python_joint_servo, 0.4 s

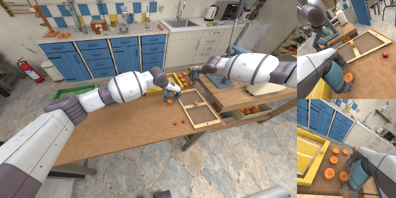R joints 108 69 -102 91 54 -44 56, 787 -532 46, 1 0 -100, 96 -27 1, 53, tips 21 21 153, 30 95 155, 6 95 155. L joints 90 11 -81 92 67 -57 -4, 625 -273 45, 0 0 -100, -16 99 0, 56, tips 21 -20 153, 30 -96 154, 6 -96 154. Torso joints 449. Base. Head -12 50. Camera 207 -16 601, 63 -13 -77, -21 -98 0
right.servo_j([1.888, 1.207, -1.779, 1.583, 0.950, -0.774, 0.986])
right.gripper.move(0.053)
right.move_thumb(0.021, 0.021, 0.153)
right.move_index(0.030, 0.095, 0.155)
right.move_middle(0.006, 0.095, 0.155)
left.servo_j([1.576, 0.195, -1.408, 1.603, 1.166, -1.000, -0.062])
left.gripper.move(0.056)
left.move_thumb(0.021, -0.020, 0.153)
left.move_index(0.030, -0.096, 0.154)
left.move_middle(0.006, -0.096, 0.154)
torso.move(0.449)
base.move(0.000, 0.000, 0.000)
head.move(-0.209, 0.873)

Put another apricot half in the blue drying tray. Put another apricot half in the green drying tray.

right.servo_j([1.860, 1.196, -1.779, 1.569, 0.925, -0.751, 1.008])
right.gripper.move(0.054)
right.move_index(0.030, 0.095, 0.154)
right.move_middle(0.006, 0.094, 0.155)
left.servo_j([1.564, 0.196, -1.428, 1.589, 1.158, -0.971, -0.070])
left.move_thumb(0.022, -0.020, 0.153)
left.move_middle(0.006, -0.097, 0.154)
